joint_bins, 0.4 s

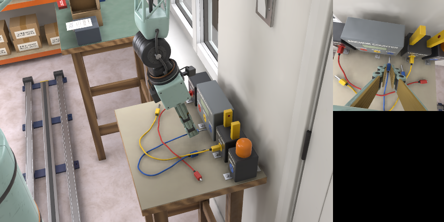R joints 66 59 128 17 -24 7, 257 -615 856, 0 -29 -96, -100 -1 0, 13. Torso joints 327. Camera -681 -358 1758, 75 -15 -65, -25 -97 -7

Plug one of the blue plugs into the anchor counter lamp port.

129 128 125 129 130 126 0 128
